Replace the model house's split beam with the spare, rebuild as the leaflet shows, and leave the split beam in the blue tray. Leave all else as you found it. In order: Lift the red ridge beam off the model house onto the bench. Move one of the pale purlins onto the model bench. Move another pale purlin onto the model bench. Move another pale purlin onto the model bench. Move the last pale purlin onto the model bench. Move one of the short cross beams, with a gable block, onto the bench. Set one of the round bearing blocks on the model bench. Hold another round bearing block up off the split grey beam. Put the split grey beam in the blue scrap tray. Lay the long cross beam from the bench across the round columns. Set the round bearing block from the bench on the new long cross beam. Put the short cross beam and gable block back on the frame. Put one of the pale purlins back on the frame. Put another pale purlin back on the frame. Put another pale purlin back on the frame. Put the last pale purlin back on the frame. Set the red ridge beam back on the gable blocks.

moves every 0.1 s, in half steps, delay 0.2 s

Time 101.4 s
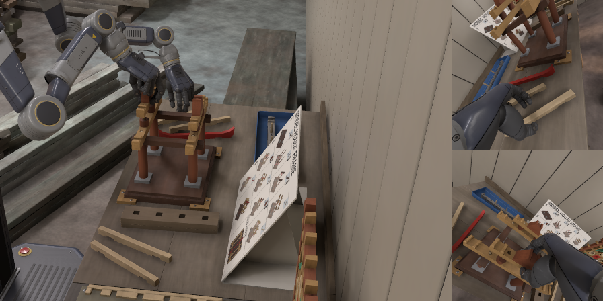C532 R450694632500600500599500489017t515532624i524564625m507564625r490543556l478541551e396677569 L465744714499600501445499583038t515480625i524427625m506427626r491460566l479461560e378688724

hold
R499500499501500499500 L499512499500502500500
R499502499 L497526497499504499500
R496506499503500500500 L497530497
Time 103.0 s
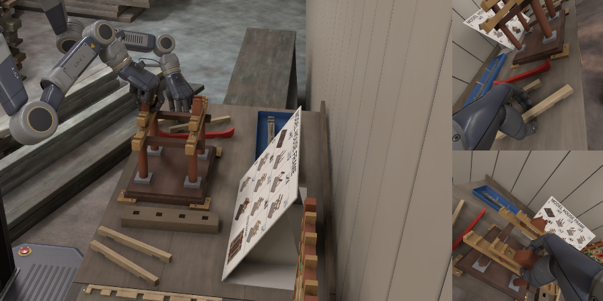C532 R450700632500600501599500489018t515531624i524564625m506564625r490543556l478541551e392680569 L465751714499600500446500584028t515474625i524431626m506432626r491460566l479461560e380688724

Rt500497500i500503500m500503500 Lt501493498i499505499m500503499l500500499
Rt500496500i500504500m500504500 Lt501488496i499506498m500505497r500500498l500500498
R497500500t500494500i500505500m500505500r500498504l500500503 Lt502483494i499509497m500508496r500500497l500500497
Rt500495500r500499504l500499503 Lm500508497
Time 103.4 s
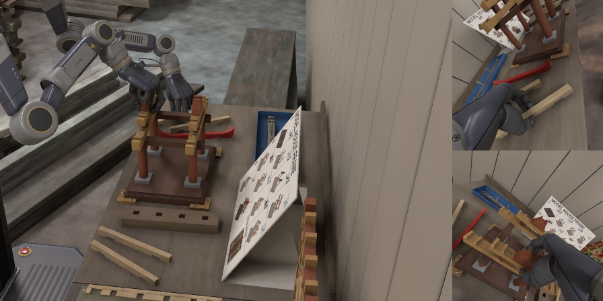C532 R450700632500600501599500489026t515527624i524568625m507568625r490543556l478541551e392680569 L465751714499600500446500584010t515465624i524440625m506440625r491460565l479461558e380688724

Rt500496500r500498507l501498506 Lr500500497l501500497
Ri500501500l500498504 Lt501486495r500500497
R497496497m500501500r500500504l500500503 L499496499l501499498
R497482497r500500502l500500502e513490495 L499482499r499500497l500500498
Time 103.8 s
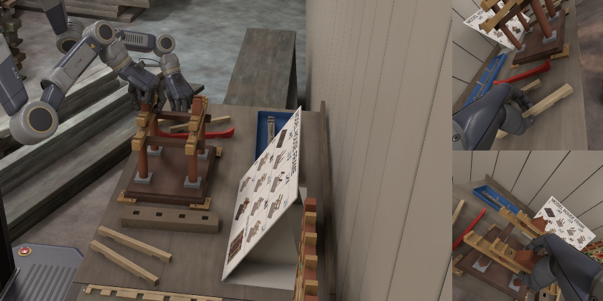C532 R450700632500600501599500489034t515523624i524571625m506571625r490540563l479539557e392680569 L465751714499600500446500584009t515464623i524440625m506440625r491460561l479461555e380688724

R499464499r500500502 L499466499
R499444499 L498442496500504500500r500499497l500500498
R497432497r500500501l501500501 L501420490500510500500
R498430490500496500500 L503406481500518500500
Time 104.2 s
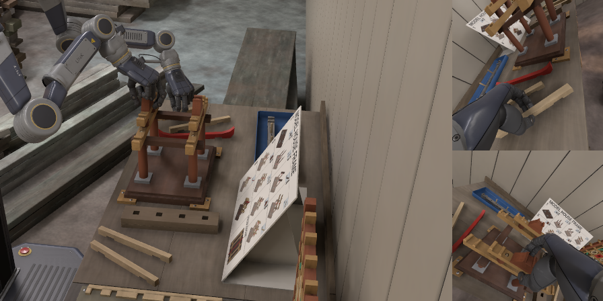C532 R450691631500600501599500489035t515522624i524571625m506572625r490541565l478539559e396677569 L465742713500600500448500585009t515464623i524440625m506440625r490460558l479460553e379687724

R496440478500492500500 L504402474499522501500r499499499l500499499e530478533
R496466448500486500500e488492457 L507400471499524501500e537472537
R498490417500480500500e450508433 L507400469500526500500e544468532
R494500397500476500500e424520428 L507404460500528500500r500498499l500499499
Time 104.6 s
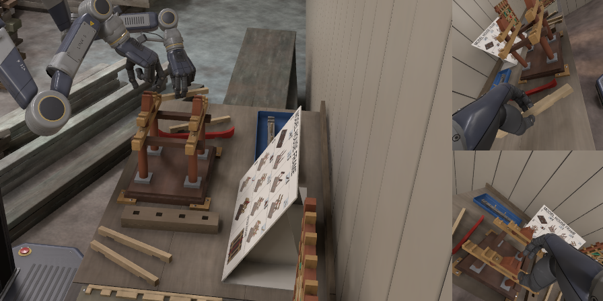C532 R450681626500600501600500495035t515522624i524571625m506572625r490541566l479539559e399673565 L466723709499600500461500592009t515464623i524440625m506440625r490459557l479460552e384683730

R492504390500472500500e413520435 L505410450500530500500
R495506390500470500500e412516445 L507424436499528499500
R496506391500470500500e417510454 L509438422497528500500
R496504391499468499500 L509458410499528501500
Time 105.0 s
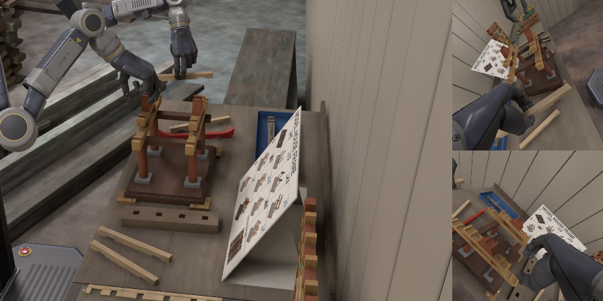C532 R449682603500600502599500515035t515522624i524571625m506572625r490541566l479539559e381677551 L468704698500600500482500598009t515464623i524440625m506440625r490457556l478459551e395676734

R496508388499468499500 L507476403500526500500
R495518390500468500500 L505490399500524500500
R495528395500466500500 L505494399500522500500
R497546405499466499500 L503500413499516499500
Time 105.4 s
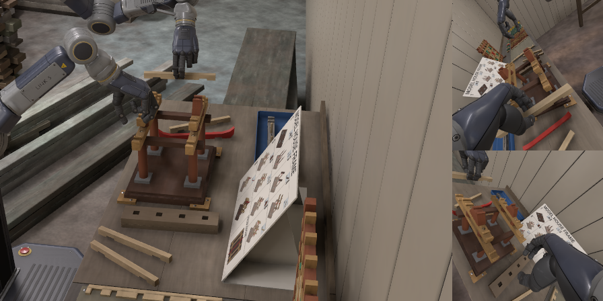C532 R448685579500600502592500539035t515522624i524571625m506572625r490541566l479539559e366678545 L470698677499600500502500600009t515464623i524440625m506440625r490457556l478459551e407671728

R499564418497466500500 L504506433499510499500
R500580435497468500500e483498495 L502516462
R502592450499468499500e490500499 L499522486
R501600466499468499500e502504504 L497516497
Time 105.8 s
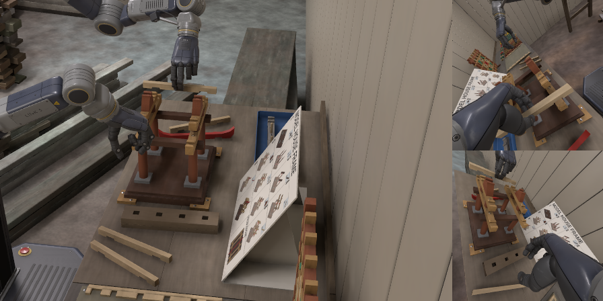C532 R449701558499600501578500563035t515522624i524571625m506572625r490541566l479539559e359677543 L471700662499600501511500599009t515464623i524440625m506440625r490457556l478459551e413670722

R502602477499468499500e512504505
R502604480499470499500e519500503
R503604479499472499500
R502600480499474499500 L497498503500502500500
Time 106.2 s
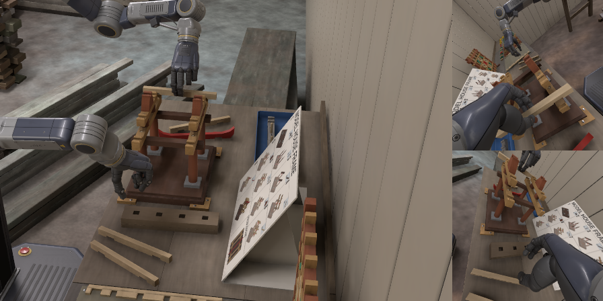C532 R449721553500600501563499578035t515522624i524571625m506572625r490541566l479539559e361678544 L471701662499600500511500599009t515464623i524440625m506440625r490457556l478459551e413671721

R502594483499478499500
R498572490499486499500
R497544497499492499500
R497520500
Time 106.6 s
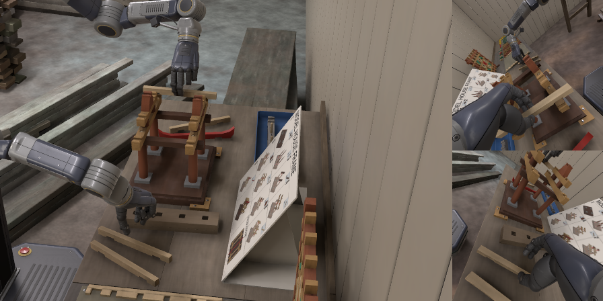C532 R450743549500600501549499587035t515522624i524571625m506572625r490541566l479539559e368678545 L471701662499600500512500599009t515464623i524440625m506440625r490457556l478459551e413671721

hold
hold
Lm499508496
hold
hold
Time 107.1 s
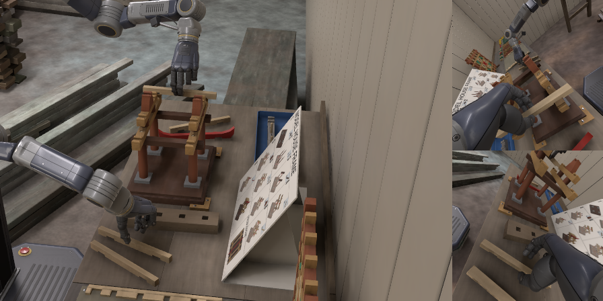C532 R450744549500600500549500587035t515522624i524571625m506572625r490541566l479539559e369678546 L471701662499600500511500599009t515464623i524440625m506440625r490457556l478459551e413671721

R497498503 L499500501
R499498504
hold
L497498503
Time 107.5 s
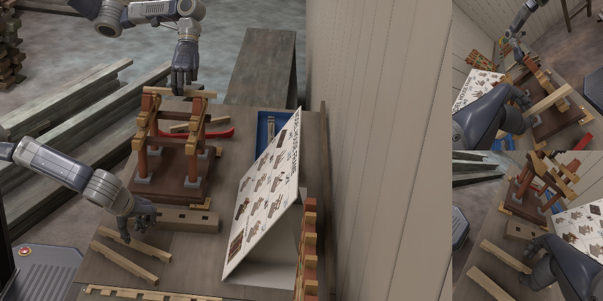C532 R450744550500600500549500587035t515522624i524571625m506572625r490541566l479539559e369678546 L471702662499600500512500599009t515464624i524440625m506440625r490457556l478459551e413671721

hold
hold
R497512500 L497502503
R499524501 L497508506499500501500
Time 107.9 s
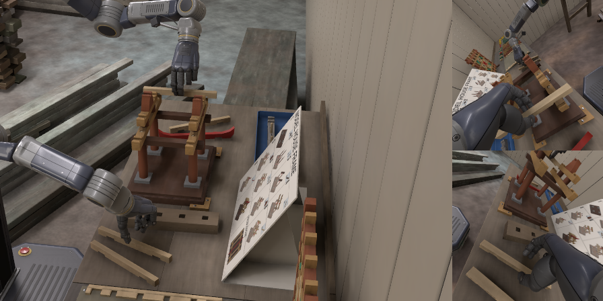C532 R450744550500600500549500587035t515522624i524571625m506572625r490541566l479539559e369678546 L471701662499600500511500599009t515464624i524440625m506440625r490457556l478459551e413671721

R497530503 L499514504
R499526501 L500516503
R499516501 L499518501
L496516502e497500503
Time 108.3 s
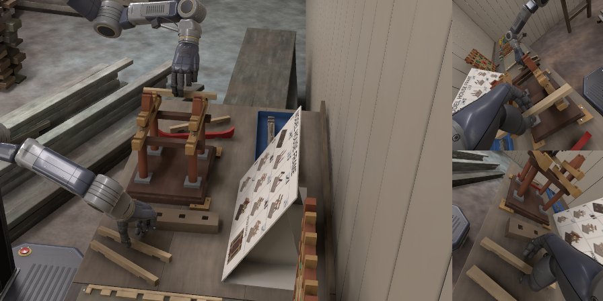C532 R450750550500600500549500587035t515522624i524571625m506572625r490541566l479539559e371678547 L471704663499600500511500599009t515464624i524440625m506440625r490457556l478459551e412671721

L496510502
hold
L497500500
hold
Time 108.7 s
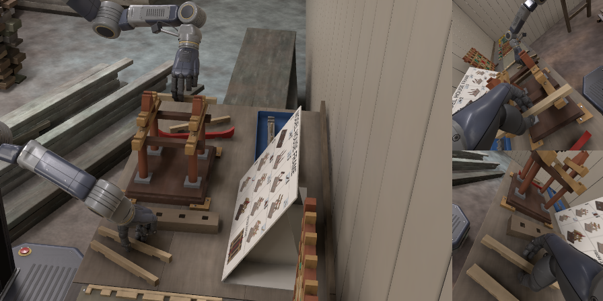C532 R450751550500600500549500587035t515522624i524571625m506572625r490541566l479539559e371678548 L471707663499600500511500599009t515464624i524440625m506440624r490457556l478459551e411672722

hold
Rt500507500i500492500m500492500 L499500501t501493498i499504499m500504499
Rt500511500i500489500m500489500 Lt500499500i500499500m500500501
Rt500511500i500488500m500488500 Lt500501500i500498500m500498500
Rt500509500i500495500m500495500 Lt500502500i500497500m500497500
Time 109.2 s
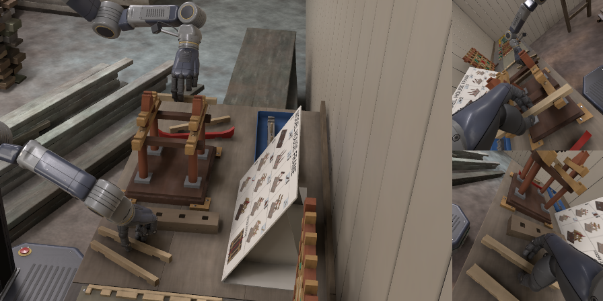C532 R450751550500600500549500587023t515528624i524565625m507566625r490541566l479539559e371678548 L471707663499600500512501599011t515465624i524440625m506440625r490457556l478459551e411672721

Rt500502500i500496500m500495500 Lt500504500i500496500m500496499
Ri499498499m500499499 Lt500508500i500493500m500493500r500501502l500501501
R497498500t501506497i499495498m499496498r500500499l500500499 Lr500503503l501503503
Rt502514495i498493498m499494497r500500497l500500497 Lt500505500r500502506l501502505
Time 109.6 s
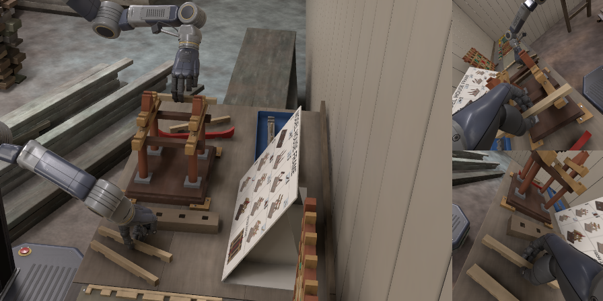C532 R450751550500600500549500587012t515532624i524559625m507559625r490541566l479539559e371678548 L471707663499600500512500599020t515470624i524435625m506435625r490458556l478459551e411672721

Rt502516494i499493498m499493497 Lt500503500r500501504
Rr500500497l501500497 Lr500500503
R499490501i499492497m500493497r500500497l501501498 L497490500r500500502l500500502
R499476501t501514496l501501498 L497474500r500500502
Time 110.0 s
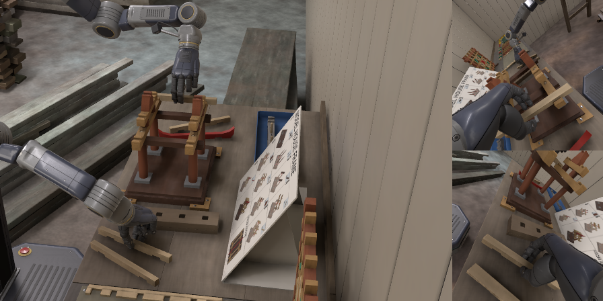C532 R450751550500600500549500587009t515534623i524559625m506559625r490541563l479539557e371678548 L471707663499600500512500599029t515475624i524431625m506431625r490460561l479461556e411672721

R497454503500498500500r500500497l500500498e489492485 L499460507500498500500r500500502l500500502
R499428507500496500500 L502452518500494500500r500500502
R502412513500492500500r500501497l500500498 L509460541500490500500r500500502l501500502
R505404521500488500500 L516482569500486500500r500500502
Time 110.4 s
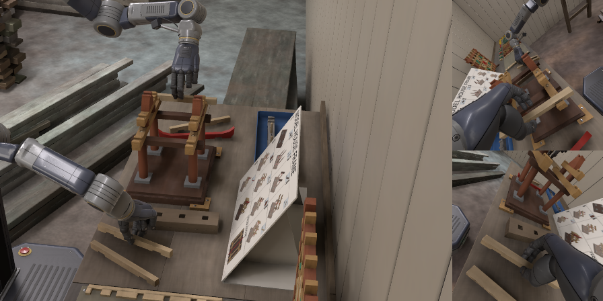C532 R450741550500600500547500588009t515534624i524558625m506559625r490540559l479540554e368677545 L472699664499600500509500600029t515475624i524431625m506431625r490460564l478461558e413670723

R508402527499486501500 L524502589500480500500l500500501
R510402528499486501500r499501498l500501499e521470474 L527514601501478499500
R511402532500484500500e527466473 L526530596501476499500e482498529
R512406541501484501500e533468481 L522550585500476500500
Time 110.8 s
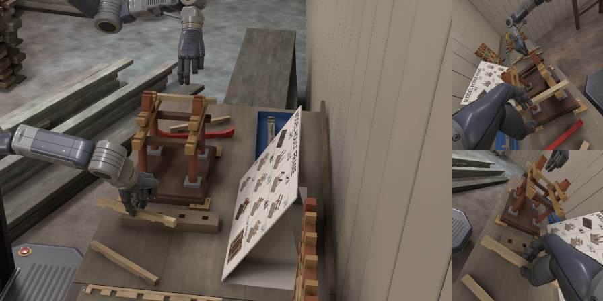C532 R452720555500600499538501592009t515534624i524558625m506559625r490542557l479540552e370673540 L477699682499600500496500600029t515475624i524431625m506431625r490460566l479461559e410669729

R514418553501484501500e541470491 L517570567500476500500
R517432567500482500500e545474498 L515588549501476499500
R519450583500484500500e550480508 L513598536503476500500
R521468592501484499500e552486517 L511600529503476500500
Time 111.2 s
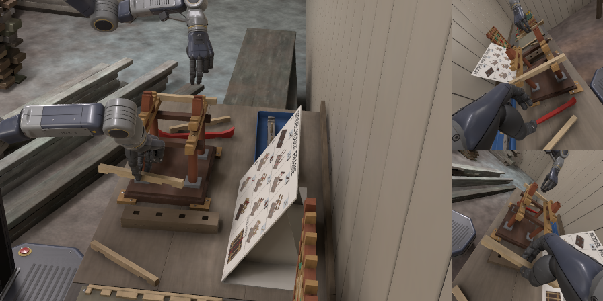C532 R456702567500600499526501597009t515534624i524558625m506559625r490542556l478541552e378666538 L482714697499600500477500597029t515475624i524431625m506431625r490460566l478461560e404672731

R523482597501484499500r500501499l500501499e552490523 L508598527501478499500
R522492598500486500500e554492530 L507594522500480497500
R517498591500490500500e550494532 L505580515501484499500
R515504576501492499500e538496529 L500556508501492499500
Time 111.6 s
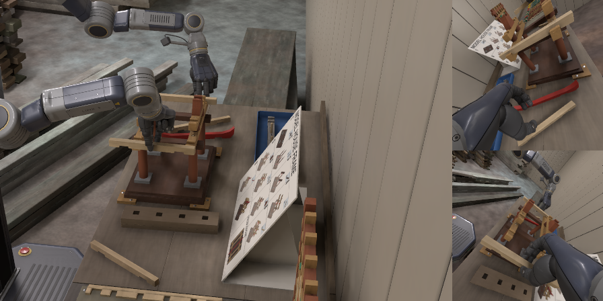C532 R461697585500600499516501599009t515534624i524558625m506559625r490542556l478542551e390664542 L484733703499600500463499593029t515475624i524431625m506431625r490460566l478461560e402676728

R509512552e525500523 L499530501
R504520525 L499508499
R499520507500500500500
hold
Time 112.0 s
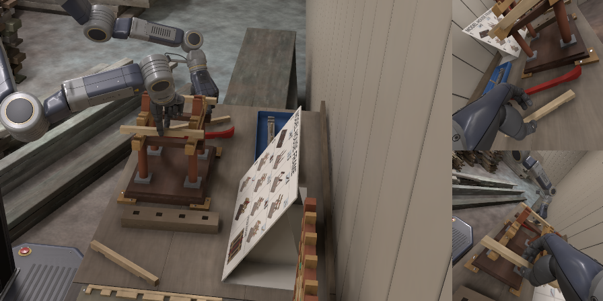C532 R464699600500600499511501599009t515534624i524558625m506559625r490543555l478542551e395664547 L485744705499600500458499591029t515475624i524431625m506431625r490460566l478461560e402677726

hold
L497500500
hold
R497500500 L497506497
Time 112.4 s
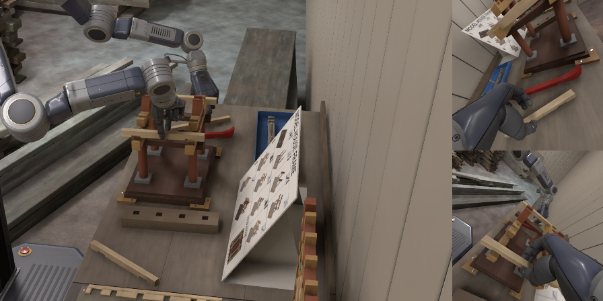C532 R464701600500600499511501599009t515534624i524558625m506559625r490543555l478542551e395664547 L485744705499600501458499591029t515475624i524431625m506431625r490460566l478461560e402677726

R499502499501502501500 L497518497
R500506497 L497528497
R500512497500500503500 L497530497
R499518499 L499522499
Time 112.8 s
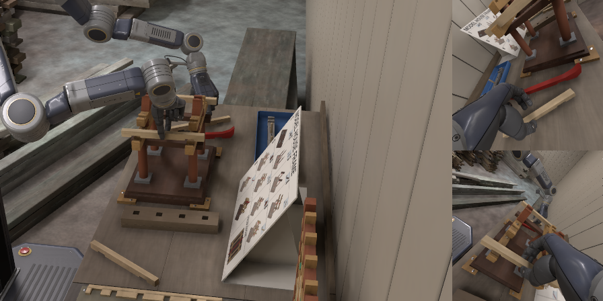C532 R464702600499600500512500599009t515534624i524558625m506559625r490543555l478542551e395665548 L485747704499600500458499591029t515475624i524431625m506431625r490460566l478461560e403677725

R497518500 L499508499
R497514500 L497500500
R497508500
hold
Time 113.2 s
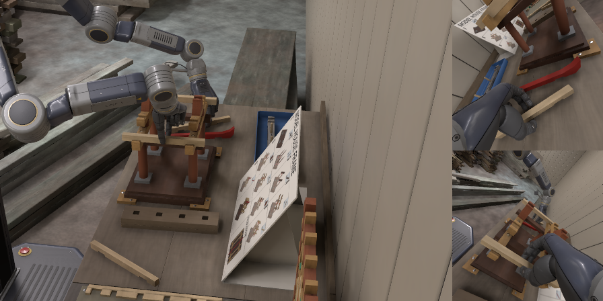C532 R465706600498600500511500599009t515534624i524558625m506559625r490543555l478542551e394666549 L485751704499600500458499591029t515475624i524431625m506431625r490460566l478461560e404676724

hold
Rt501511496i499494498m500495498 Lt500497500i500503500m501503500
Rt500504499i500498499m500498499 Lt500489500i500511500m501511500
Rt500499500i500501500m500501500
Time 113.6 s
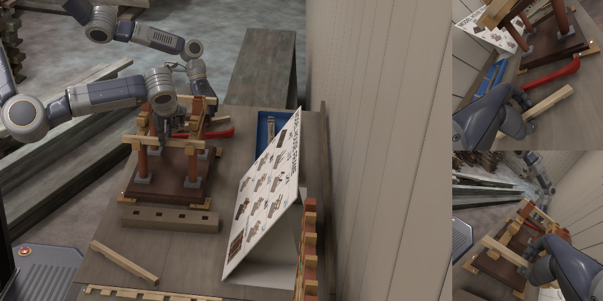C532 R465707600498600500511500599009t515534624i524558625m506559625r490543555l478542551e394666549 L485752704499600501458499591028t515475624i524432625m506432625r490460566l478461560e404676724

Rt500498500i500502500m500502500 Lt500499500i499500500m500501500
Rt500497500i500503500m500503500 Lt501494498i499502499m499502498r500500499l501500499
Rt500496500i500504500m500504500 Lt501488496i499505498m499505497r500500497l501500497
Rt500493500i500508500m500508500r500499504l500498504 Lt502484495i499509498m499509497
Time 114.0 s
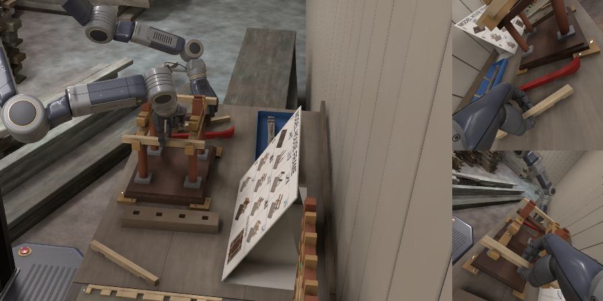C532 R465707600498600500511500599014t515531624i524560625m506561625r490543555l478542551e394666549 L485752704499600501458499591014t515468624i523438625m506439625r490460566l479461559e404676724

Ri500507500l500499503 Lr500500497l501500497
Rr500498507l501498506 Lr500500497l501500497
Rr500499503l500500503 Lr500500497
R497496500r500500502l500500503 L499496499r500500497l500500498
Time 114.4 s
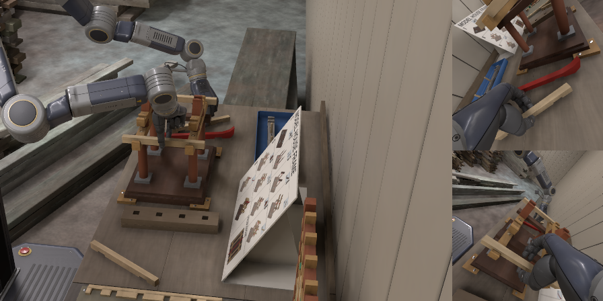C532 R465707600498600500511500599028t515525624i524568625m506568625r490541560l478540554e394666549 L485751704499600501458499591009t515465623i523441625m506441624r490460562l479461556e404676724

R497482500m500501501r500500502l500500502 L499482499r500500497l500500498
R497466497500502500500 L497464500
R495454487500504500500r500500502 L494440497500504500500
R492452473500506500500r500500502l501500501 L494420492500508500500t501486495r499499498l500499499
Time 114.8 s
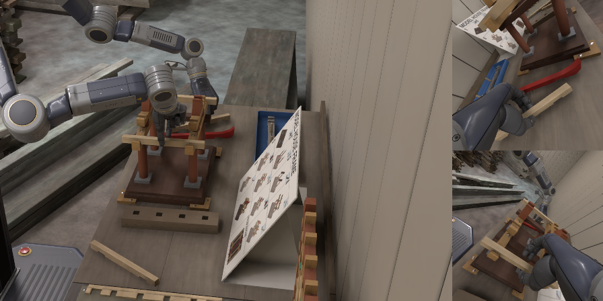C532 R464702599498600500512501599030t515524624i524569625m506570626r490541564l478540558e395665548 L485746704499600501458499591009t515465623i523441625m506441624r491460558l479461553e403677725

R485470443500508500500e477490471 L492406485500512500500
R479490416501512499500e460500466 L489400479500514500500
R476502402501516499500r500500501l500499501e452506467 L489398476500516500500
R473504397500516500500 L488398475500518500500m500506497r500498499l500499499
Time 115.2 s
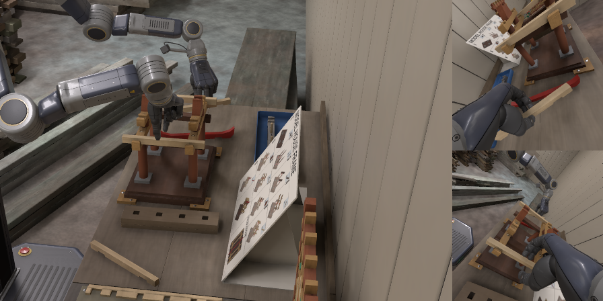C532 R462696588499600500519500598030t515524624i524569625m506570626r490541565l479540559e389664542 L483728701500600501465499594009t515465623i523440625m506441625r490459557l479460552e401676728

R474504395500516500500 L487400472499520501500e525470517
R475504396500518500500 L487404467499520501500e528468514
R475512396499518499500 L484414455499520501500e529474504
R474522401497518500500 L482422440499520501500e529478494
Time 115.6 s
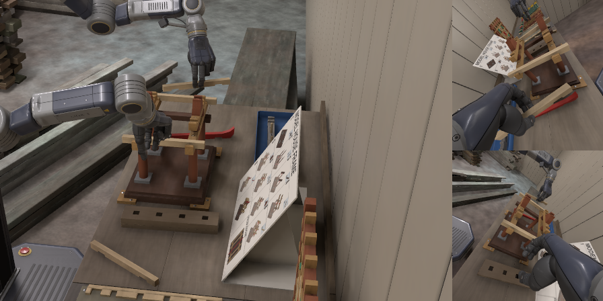C532 R456698565499600501531499595030t515524624i524569625m506570626r490541566l478539560e378665537 L481707695500600501479499598009t515465623i523440625m506441624r490458556l478459551e405671732

R475542409499518501500 L480436424500520500500e532482486
R476560419500518500500 L478450415500518500500e532486477
R477578436499518499500 L476468408499518501500t500487496l500499500e530490470
R479588451499518499500 L477480403500518500500e528492466
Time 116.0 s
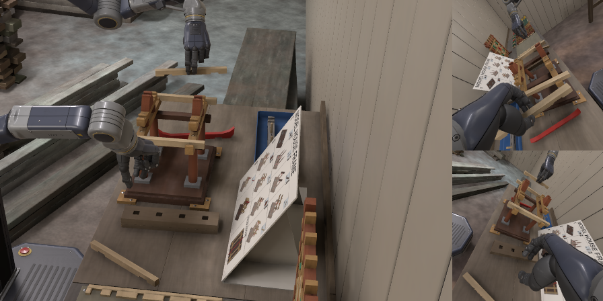C532 R451709543500600501546499589030t515524624i524569625m506570626r490541566l478539560e370667535 L476691676500600501496499600009t515465623i523440625m506441624r490458556l478459551e411667729

R483596465499518499500 L476488402500516500500e529494462
R485598472499518499500 L476492405499516501500e528494460
R485596478500516500500 L478496418497512500500
R488590481499512499500 L484502434499506499500
